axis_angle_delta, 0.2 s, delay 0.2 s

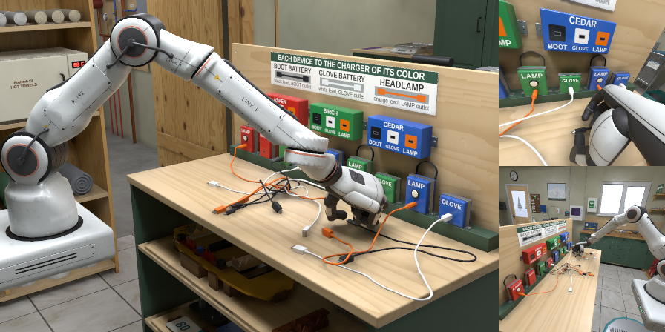R 693 -367 15, 25 37 -90, 84 -55 1, 16, tips 24 40 154, 25 93 157, 9 61 105, -14 57 93, -30 55 84. Base. Camera -276 -1300 570, 55 78 -30, 81 -58 -2

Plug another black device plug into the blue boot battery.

position: 0.0 -0.1 -1.7; rotation: 0.15 -0.82 -0.55 0.3; gripper: 1.6; thumb: 0.0 0.0 0.0; index: 0.0 0.0 0.0; middle: 0.0 0.0 0.0; ring: 0.0 0.0 0.0; little: 0.1 0.0 0.0
base: 0.0 0.0 0.0
